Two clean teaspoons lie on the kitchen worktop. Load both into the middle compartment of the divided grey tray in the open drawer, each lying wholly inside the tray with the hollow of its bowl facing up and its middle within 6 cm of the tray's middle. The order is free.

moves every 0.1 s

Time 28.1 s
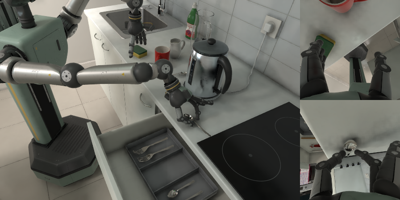C542 R544657396553575462570486570021t500480644i523599632m500519646r477599632e425624425 L483636504501600500469500405126t500576645i523426647m500426647r477426647e431561561

Rt500499501
hold
R497503501
R496504501
R495504501
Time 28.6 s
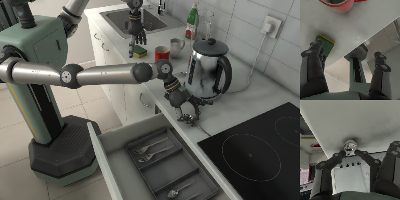C542 R544657396554575462570486570021t500481645i523599632m500519646r477599632e425625424 L483636504500600500469500405126t500576645i523426647m500426647r477426647e431562561

Rt500498501
hold
Rt500497501
Rt500502500i500503497m500497500r500503497
Rt500504500m500496500
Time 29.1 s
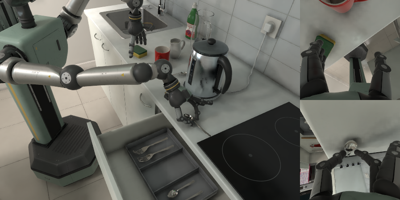C542 R544657396554575462570486570019t500482645i523599632m500518646r477599632e425626423 L483636504500600500469500405126t500576645i523426647m500426647r477426647e431562561

Rm500496500
Rt500504500m500496500
Rt500504500m500496500
Rt500504500m500496500 L500500500
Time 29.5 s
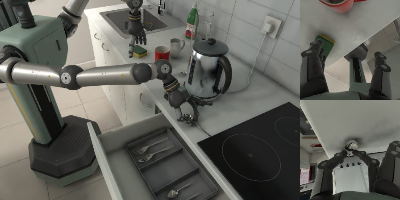C542 R543657395553575462570486570011t500485645i523599633m500513646r477599633e425626423 L483636504501600500469500405126t500576645i523426647m500426647r477426647e431562561

Rt500504500m500496500
R498503502t500504500m500496500
Rt500504500m500495500
Rt500504500m500495500
